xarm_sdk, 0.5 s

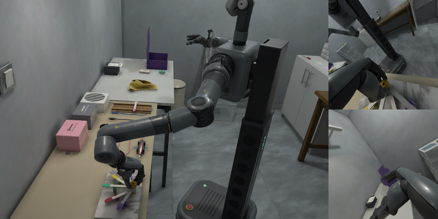R 505 -375 385, 88 40 -26, 43 -90 10, 96, tips 17 -13 122, 29 106 123, 6 107 125, -18 107 121. L 176 660 70, 0 0 -100, 27 96 0, 19, tips 17 -28 123, 25 -64 124, 6 -64 123, -13 -42 57. Camera -317 1295 818, 45 -76 -46, -85 -53 5
right.set_servo_cartesian([505.4, -375.5, 385.4, 159.4, -74.1, 45.7])
right.set_gripper_position(850)
right.move_thumb(16.8, -12.7, 121.9)
right.move_index(29.1, 106.0, 123.5)
right.move_middle(5.6, 107.0, 124.6)
right.move_ring(-18.0, 106.8, 121.1)
left.set_servo_cartesian([176.0, 660.2, 70.2, 179.8, 0.0, 164.2])
left.set_gripper_position(171)
left.move_thumb(17.3, -28.1, 123.3)
left.move_index(25.1, -63.8, 124.2)
left.move_middle(5.6, -63.9, 123.3)
left.move_ring(-13.5, -42.0, 56.6)

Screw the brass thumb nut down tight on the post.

right.set_servo_cartesian([506.0, -374.8, 385.8, 159.3, -74.2, 45.8])
left.set_servo_cartesian([176.3, 659.6, 71.1, 180.0, 0.0, 159.9])
left.set_gripper_position(39)
left.move_thumb(18.3, -45.0, 118.1)
left.move_index(24.1, -56.2, 121.9)
left.move_middle(5.6, -57.5, 120.8)
left.move_ring(-13.2, -41.3, 57.0)
